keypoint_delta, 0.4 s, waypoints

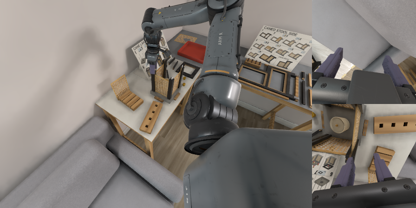R -15 510 631, -1 100 0, -23 0 -97, 44. L -480 618 -136, 0 100 0, 7 0 100, 94. Base. Head -86 55. Camera 794, 0 82 58, 100 0 0

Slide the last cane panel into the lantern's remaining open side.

R403519512471501499530501499 L500500500 B500500500 E500500
